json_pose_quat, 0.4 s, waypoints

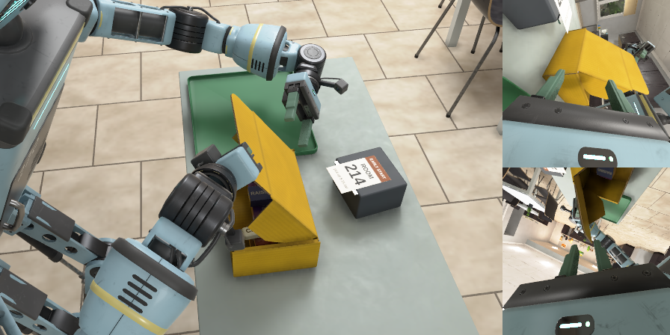R 485 -84 302, 12 89 -44, -80 -18 -58, 29. L 585 198 111, -11 -98 -14, -38 -9 92, 77. Base. Camera 565 -680 916, -6 68 -73, 100 9 0
{"right": {"position": [0.485, -0.084, 0.302], "rotation": [0.494, -0.743, 0.410, 0.189], "gripper": 0.029}, "left": {"position": [0.585, 0.198, 0.111], "rotation": [0.650, 0.732, -0.184, 0.088], "gripper": 0.077}, "base": [0.000, 0.000, 0.000]}

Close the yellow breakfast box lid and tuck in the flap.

{"right": {"position": [0.488, -0.030, 0.275], "rotation": [0.494, -0.743, 0.409, 0.189]}, "left": {"position": [0.600, 0.116, 0.107], "rotation": [0.651, 0.731, -0.185, 0.087]}}
